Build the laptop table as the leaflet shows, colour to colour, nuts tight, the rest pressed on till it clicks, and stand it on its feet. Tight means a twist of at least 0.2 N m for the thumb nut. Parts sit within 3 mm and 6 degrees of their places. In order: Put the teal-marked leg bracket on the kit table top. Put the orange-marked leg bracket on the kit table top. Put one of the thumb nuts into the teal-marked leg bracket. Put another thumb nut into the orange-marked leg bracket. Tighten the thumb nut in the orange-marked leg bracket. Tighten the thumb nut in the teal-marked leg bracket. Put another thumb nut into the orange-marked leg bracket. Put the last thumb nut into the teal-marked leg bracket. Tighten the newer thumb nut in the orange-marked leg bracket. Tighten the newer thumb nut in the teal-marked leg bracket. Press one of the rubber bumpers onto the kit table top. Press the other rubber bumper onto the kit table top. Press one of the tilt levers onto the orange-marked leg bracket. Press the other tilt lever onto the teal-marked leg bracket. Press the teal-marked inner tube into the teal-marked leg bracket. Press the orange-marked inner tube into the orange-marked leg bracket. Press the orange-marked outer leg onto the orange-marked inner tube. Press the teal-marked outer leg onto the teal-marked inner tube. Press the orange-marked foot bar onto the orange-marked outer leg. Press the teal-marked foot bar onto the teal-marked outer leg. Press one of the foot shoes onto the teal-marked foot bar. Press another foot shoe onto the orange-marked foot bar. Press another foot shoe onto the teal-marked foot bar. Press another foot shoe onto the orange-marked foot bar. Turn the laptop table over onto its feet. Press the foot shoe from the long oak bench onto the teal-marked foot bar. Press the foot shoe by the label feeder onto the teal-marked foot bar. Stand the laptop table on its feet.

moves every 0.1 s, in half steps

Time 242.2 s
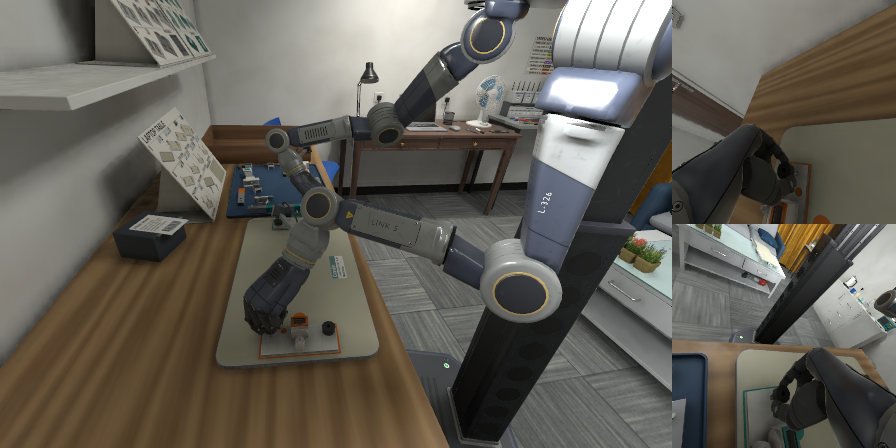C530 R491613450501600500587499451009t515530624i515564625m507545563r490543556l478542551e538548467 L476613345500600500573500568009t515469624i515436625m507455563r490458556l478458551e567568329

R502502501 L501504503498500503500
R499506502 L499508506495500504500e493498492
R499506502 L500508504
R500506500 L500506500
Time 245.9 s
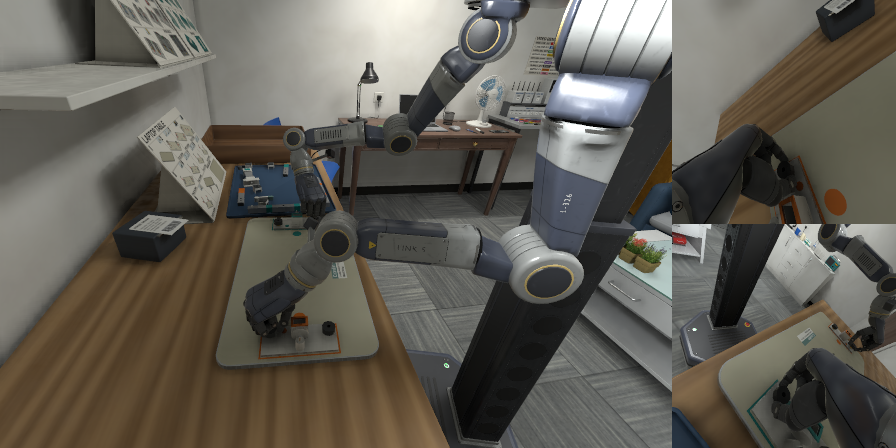C530 R491617451500600500541500409010t514529624i515563625m507545563r490543556l478542551e551556469 L476617346500600500599500511009t516469624i515435625m507455563r490457556l478458551e580568339

R501500498500576500500t503512497 L503500495502576501500
R503500499500580500500 L502502497500582500500
R503500499500584500500t502511497i501489497 L502502497499586502500t499486496
R501500498502596501500 L502502497502598501500i502515495e438492413
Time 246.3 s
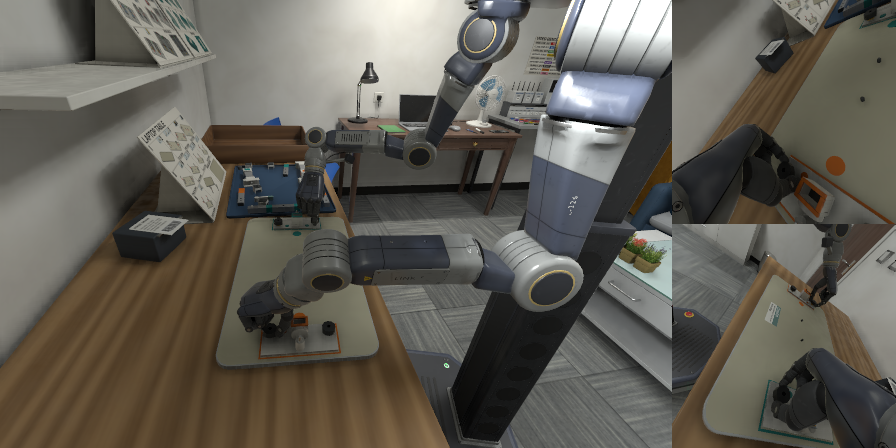C530 R491617450500600500489500401010t514529624i516563625m507545563r490543556l478542551e567564462 L476617346500600500591500459009t516470624i516436625m507455563r490457556l478458551e575568333

R501502498502608501500i501490497 L502502497503610499500
R501500498502614501500t502510498 L500502496500616500500t500486496i502513496
R502500501502614501500t502509498 L500502496500616500500t500487496i501512496
R502500501502604501500 L499500497503604499500
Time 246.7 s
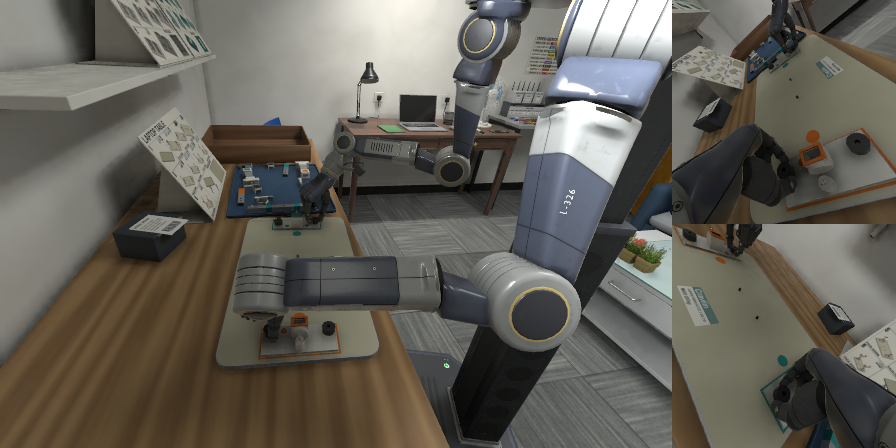C530 R491617450500600500413500450009t515530624i515564625m507545563r490543556l478542551e585569444 L477617345500600500520500402009t515470624i516436625m507455563r490457556l478458551e554561312

R502500501502590501500 L498500499503590499500i502513496
R503500502502580501500 L498500499502582501500t500486496i503515495
R504502500502576501500 L500500500500580500500t500485496i503516495
R503502499501574498500e509498491 L499500502500580500500
